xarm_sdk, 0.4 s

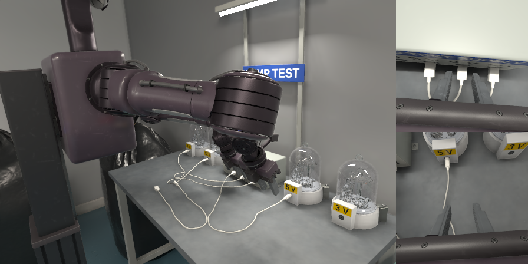R 467 -296 931, 47 0 -88, 1 -100 0, 37. L 596 -34 853, 46 0 -89, 0 -100 0, 34. Base. Camera -113 -792 1329, 53 81 -26, 82 -57 -7
right.set_servo_cartesian([466.6, -295.5, 930.6, 179.8, -28.4, 0.7])
right.set_gripper_position(290)
left.set_servo_cartesian([596.1, -33.9, 853.1, -180.0, -27.1, -0.2])
left.set_gripper_position(264)
base.move(0.0, 0.0, 0.0)

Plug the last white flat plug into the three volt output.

right.set_servo_cartesian([438.2, -223.3, 924.0, 179.9, -29.4, 11.4])
left.set_servo_cartesian([554.0, 10.7, 904.2, -179.9, -27.1, -0.1])
left.set_gripper_position(291)
base.move(-0.1, 0.1, 0.0)
